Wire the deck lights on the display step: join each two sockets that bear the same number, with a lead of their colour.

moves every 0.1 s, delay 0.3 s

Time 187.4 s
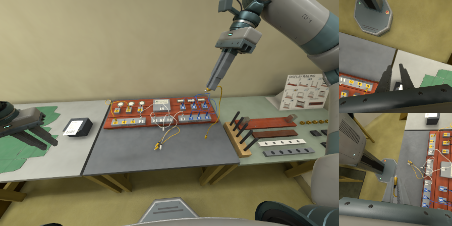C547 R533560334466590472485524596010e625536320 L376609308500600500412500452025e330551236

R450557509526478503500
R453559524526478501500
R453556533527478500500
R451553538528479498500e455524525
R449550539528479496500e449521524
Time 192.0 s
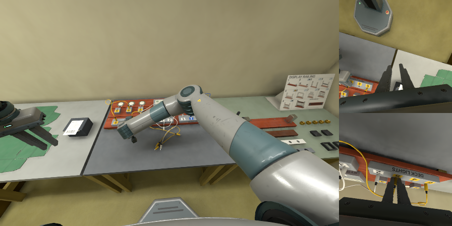C547 R435655383481560578403500476010e523575337 L376609308500600500412500452025e331551236

R506486481499500500500 L558518521497491492500e507493549
R511476466497501501500 L569521524496489490500
R519468456494503502500 L573522526496488489500
R536467455490504502500 L575523526496488488500
R553471463487506502500 L576523526496488488500e521503563
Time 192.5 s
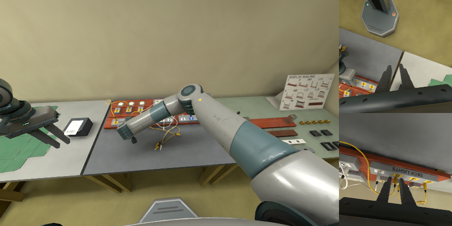C547 R435653381481560578403500476026e523573338 L388613312506600498416504446025e332550247

R566476470486506502500 L576523526495488488500e523506561
R572480475485507503500 L576523527495487489500e527509561
R575481477485507502500 L575524527494487489500e529515559
R575481477484507502500 L575524527494488489500e532517557
R575482477485507501500 L575525527494488489500e534520554
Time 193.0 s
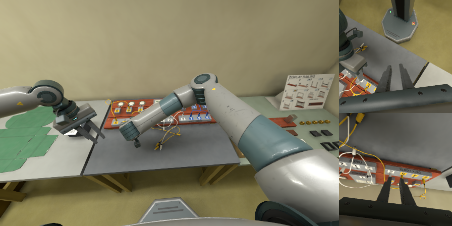C547 R448642366483568571402495481026e537564343 L415622322520598494426511434025e340549273

R575483477485508501500 L575526527494488489500e538524552
R575483478485508501500 L574525527493488489500e541528549
R575482479485509501500 L574525528493489489500e542531545
R575483479485509501500 L574526528493489489500e544531542
R576484479485509500500 L574527528493489489500
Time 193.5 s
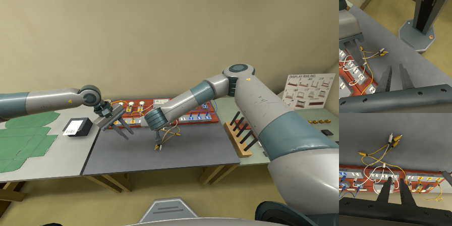C547 R480633355486582555401488494026e567556345 L449633334537592489442514419025e353555296

R576483479485509500500 L573528528492489490500
R576484479485509499500 L572528527491489490500
R575483479485509499500 L571529527491489490500
R575484480485509499500e572485454 L569530526491489490500
R574483480485509499500e570485449 L562529524492491491500
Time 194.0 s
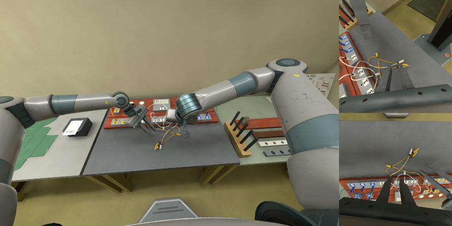C547 R511627346491592538401487508026e599549337 L479644345552584485458511410025e372568314

R574484480485509498500 L553526521493492492500
R573484480486509498500 L540520516495494494500
R571484481486509497500 L528515511497495495500
R563485483488508498500 L515508507
R554487485489507497500
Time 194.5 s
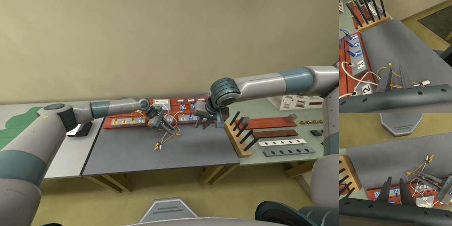C547 R542620338495598519403491523026e628543317 L507657355565574482471502404025e393585323

R540490488492505498500e522499469
R529493492494504498500 L499500499500500500500
R517496495
hold
L499499499
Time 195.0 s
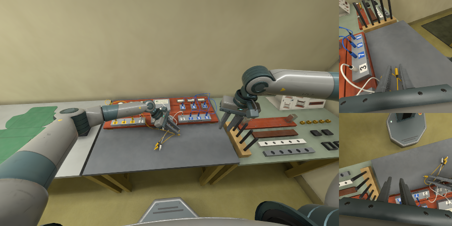C547 R567615331499600503406498534026e646543297 L514661358568571482475500403025e399591324

hold
hold
hold
hold
R498498499 L498499499
R497498499
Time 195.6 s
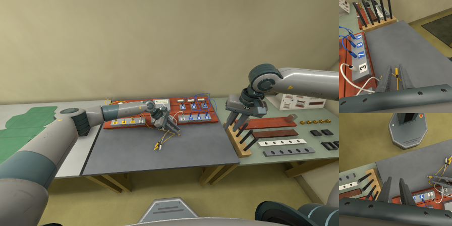C547 R572614330500600500407500536026e648543293 L514661358568571482475500403025e400591324

hold
hold
L499499498
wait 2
L499502499500500500490
L499506499
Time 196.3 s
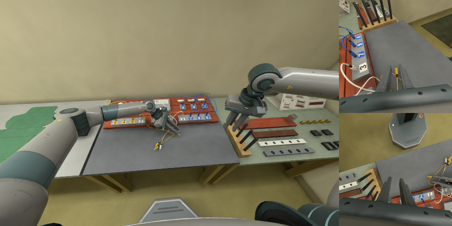C547 R571614330500600500407500536026e648543294 L514661358568571482475500403025e400591324

L499511499
L499514499
L499514499
L499512499
L499509499
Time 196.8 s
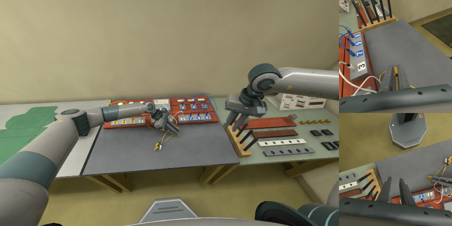C547 R571614330500600500407500536026e648543294 L514664358568571482475500403015e400592323

L499506499
L499503499
hold
hold
L499500499500500500484
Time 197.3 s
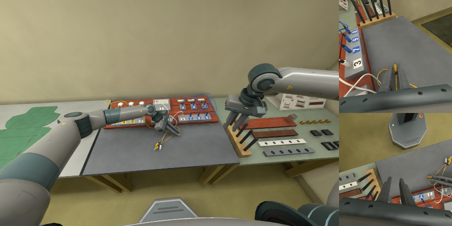C547 R571614330500600500407500536026e648543294 L513668358568571482475500403015e401595322

hold
hold
L499500499
hold
hold
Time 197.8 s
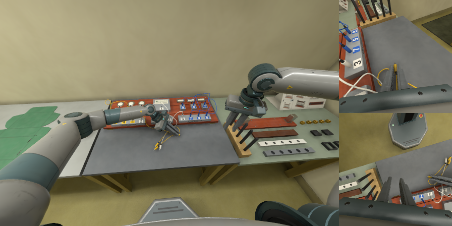C547 R571614330500600500407500536026e648543294 L513668358568571482475500403011e401595322

L495492500502500500500
L489482501504501500500e489485502
L479467505511503502500
L468455507517506503500
L457449510522509505500
L447450512525511506500
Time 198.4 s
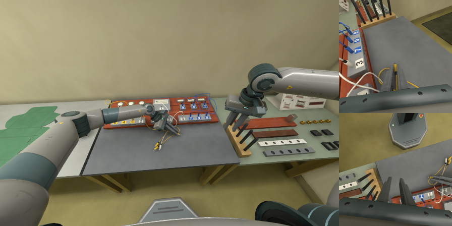C547 R571614330500600500407500536026e648543293 L511665359568571484474503403011e399594322

L440455514526512507500
L435460516526512508500
L433466517526512509500
L431470517526512511500e459469474
L430475517525512512500e461471472
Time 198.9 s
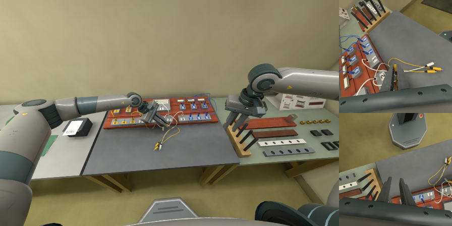C547 R571614330500600500407500536026e648543294 L492646364561579501461531414011e382576320

L429478518524513513500
L429481520523513514500
L429484522523513515500
L430486525523513516500
L431489526522513517500e479489476
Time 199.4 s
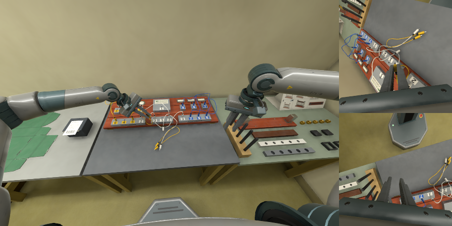C547 R571614330500600500407500536026e648543294 L463635372551584521440552438011e364563308

L432492529521513518500e482490478
L434495531521512519500e486493482
L435499534520512520500e491496488
L437504535519512521500
L439507538518512522500
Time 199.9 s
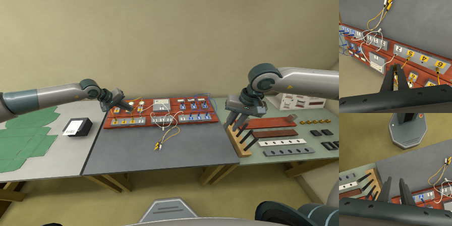C547 R571614330500600500407500536026e648543294 L435630384537584540419550469011e353558297

L441513537517511523500
L445522535516511523500
L452529531515510522500
L464535523513509520500
L476537515511507518500
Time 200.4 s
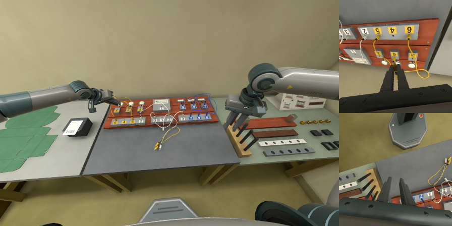C547 R571613330500600500407500536026e648543294 L409633400521580557404528496011e350557292

L487533508508505514500
L495525503506503510500
L499514501503502505500
hold
hold
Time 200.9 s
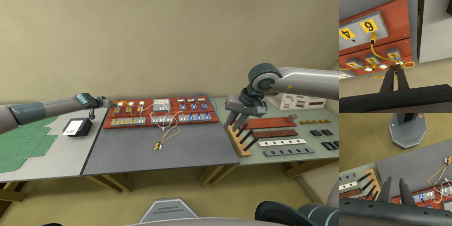C547 R571613330500600500407500536026e648543294 L396647408508573568401502510011e351565293

hold
hold
hold
L500499499
hold
L501500499
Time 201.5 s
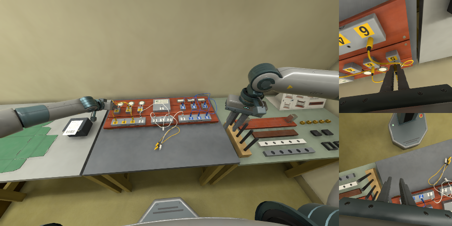C547 R571613330500600500407500536026e648543294 L396650409507572569401499511011e352568294

hold
hold
hold
L500500499501500501500
L500501499
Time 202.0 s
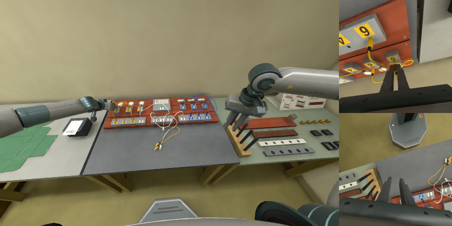C547 R571613330500600500407500536026e648543294 L397650409507572569401499511011e352568294

L501504499
L501506499
L500509499
L500511499
L500514498
L500516498
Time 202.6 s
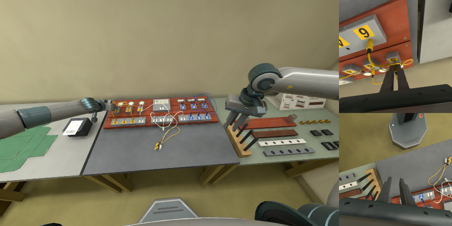C547 R571613330500600500407500536026e648543294 L397652409506572569401498511011e353570294

hold
hold
L500506497
L500502498e503493506
L500499498
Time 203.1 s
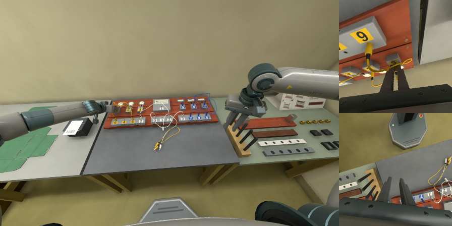C547 R571613331500600500407500536026e648543295 L396654410506570571401498511010e353573295

L500497498
hold
hold
hold
L500497498500500501510
hold
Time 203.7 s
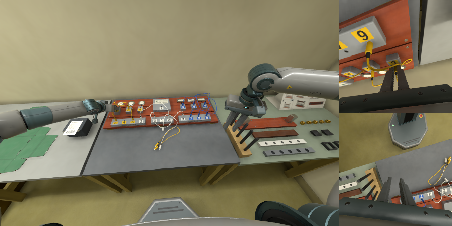C547 R571614330500600500407500536026e648543294 L397654409506572569401498511010e353570294

hold
hold
L500496496
L499490490
L498478479
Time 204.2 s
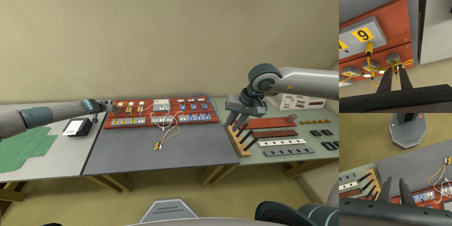C547 R571613330500600500407500536026e648543294 L397654409506572569401497511020e353570295

L497464466
L497453456
L497447449
L497446447
L496447447
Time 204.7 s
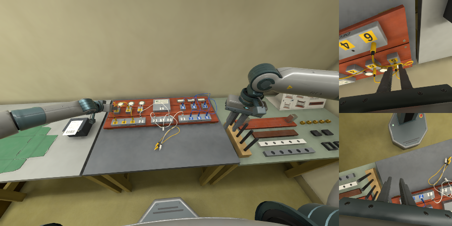C547 R571614330500600500407500536026e648543293 L396648403506572569401497511020e349567290

L497451451
L497456458
L498465466
L499475475
L500484484
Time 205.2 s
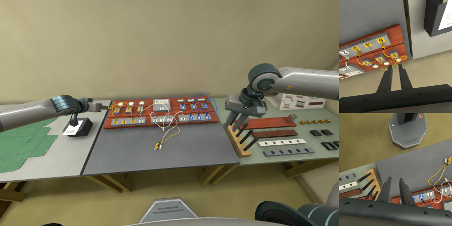C547 R571613330500600500407500536026e648543294 L394628385505572570401497511020e338558271

hold
hold
hold
hold
L509502498498500499505
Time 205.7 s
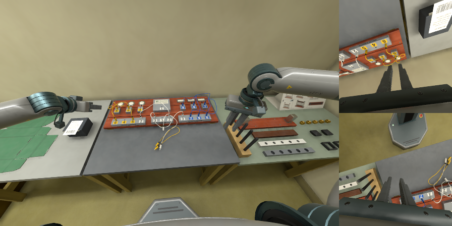C547 R571613330500600500407500536026e648543294 L394616373506572569401497511020e335554262

L520507498496499499500e506497521
L538514498492499500500
L553519498489499500500
L564524497487499500500
L569525497486498500500
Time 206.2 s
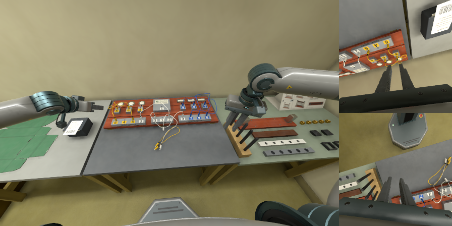C547 R571613330500600500407500536026e648543294 L397617373506574567401498511025e336554264

L571527496485498501500e543501573
L571527496485498501500
L570527496485499501500
L571528495485499500500
L570528496485499500500
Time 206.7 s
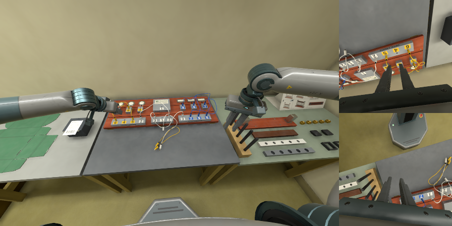C547 R571614330500600500407500536026e648543294 L421627372505584554400499509025e348555289

L570529496485498500500
L569529496486498500500e567512549
L569530496486498500500e570516544
L567531496486498500500
L564531497486499500500
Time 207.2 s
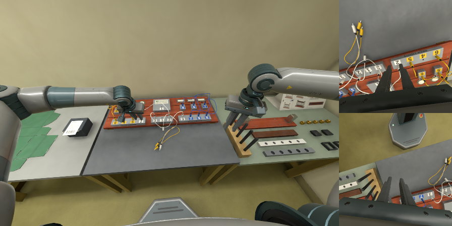C547 R571614330500600500407500536026e648543294 L453640370502595532400500507025e371558315

L556528498488499500500
L547525498490499500500
L534519498493499500500
L523514498495499500500
L512507498
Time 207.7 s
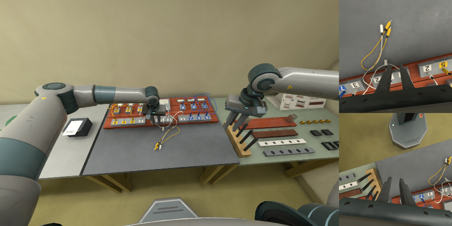C547 R571614330500600500407500536026e648543294 L478652369501599514400500504025e399566330

hold
hold
L500500499
hold
hold
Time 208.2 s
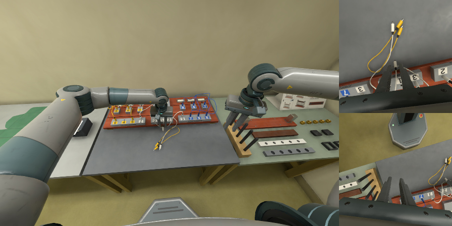C547 R571614330500600500407500536026e648543294 L488658368500600506400500503025e411570333

L499501499500500500492
L499504499499500500500
L499509499
L500512499499500500500
L500513499
L499512500
L499510500
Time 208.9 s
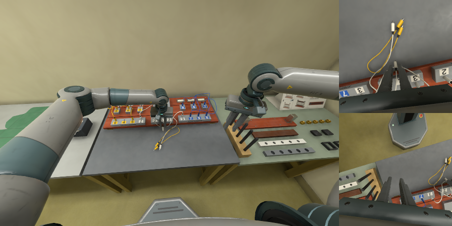C547 R571614330500600500407500536026e648543294 L488660368500600506400500503017e411571333

L499509499
L499506499
L499504499
hold
hold
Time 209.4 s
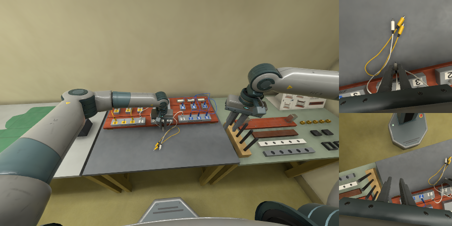C547 R571614330500600500407500536026e648543294 L488665368500600505400500503017e412574333

hold
L499499499500500500491
L499499499500500500491
L499499499500500500495
L499499499500500500495
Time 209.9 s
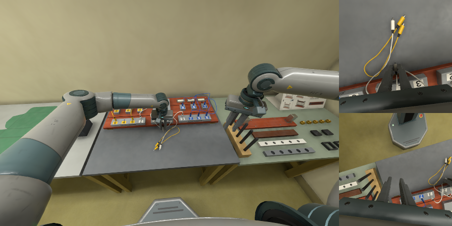C547 R571614330500600500407500536026e648543294 L488666368500600505400500503017e412575332

L499499499500500500495
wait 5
L499499499
hold
hold
L499491500501499500500
L499481501504498500500
L498466503512496502500
L498456504520493504500
L497449511528490505500
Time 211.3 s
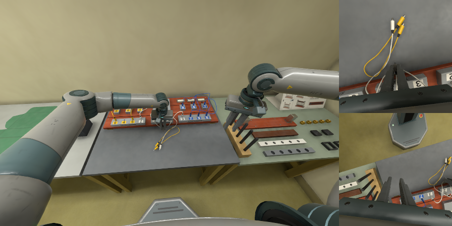C547 R571614330500600500407500536026e648543294 L488666368500600505400500503010e412575332

L496449519532489505500
L495462531533489505500
L494479538532489504500
L494499534529491502500
L495513525525493501500
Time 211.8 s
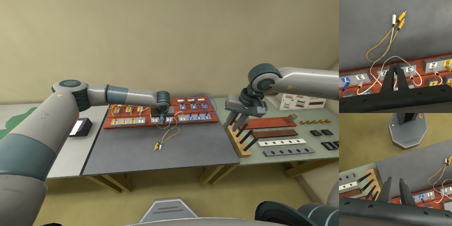C547 R571614330500600500407500536026e648543294 L487649372493594533400496492010e411564334

L497518512519496500500
L499516504513497500500
L499509500
L500504499503499500500
hold
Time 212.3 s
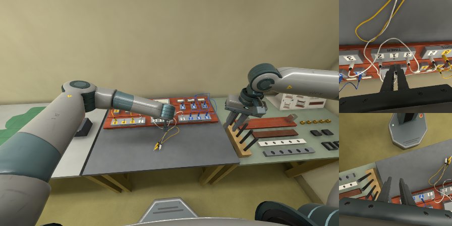C547 R571614330500600500407500536026e648543294 L485648385484574565402499478010e416568334

hold
hold
hold
L499501499
L499503499
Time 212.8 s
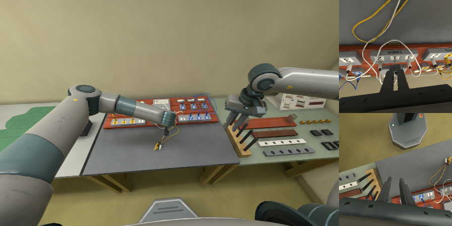C547 R571614330500600500407500536026e648543294 L485650385483570570403500477010e418571334

L499506499
L500507499501500500500
L500509498
L500511498
L499514498
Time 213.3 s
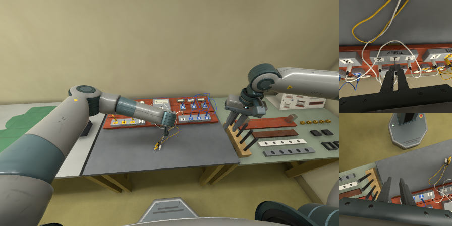C547 R571614330500600500407500536026e648543294 L485651385483570569403500476010e418572334

L499518497
hold
L499514497
L499509497
L499503498
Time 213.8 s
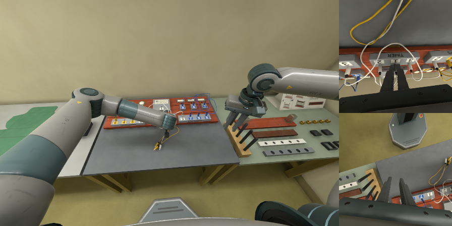C547 R571614330500600500407500536026e648543294 L486654386483567572403501476010e419574335

L499500498
L499499498
L499498497
hold
hold
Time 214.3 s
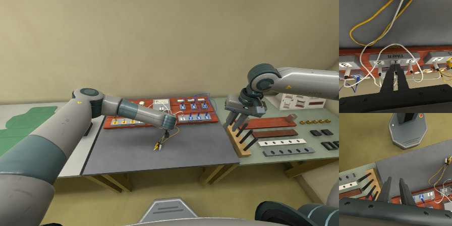C547 R571614330500600500407500536026e648543294 L486654386483568571403500476010e419574334

R490503499498501501500 L499498497499500500516
R478508500496502502500 L500497496
R461515501493503504500 L502492488
R446522503490503506500e468506544 L503486480
R436526504488504508500 L505475465497500499500
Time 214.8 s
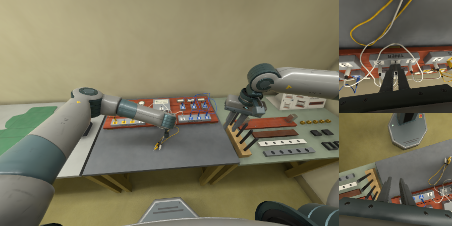C547 R570614330499600499407500537026e647543294 L485654385483569570403500477025e418574334

R431529504487505509500 L501467453495499497500
R430530504486505509500 L483465448492498496500
R430530503486506509500 L461468450490497495500
R429531504486505509500e451529540 L443472454488496495500
R429531504486505509500e450530536 L435475457488496494500
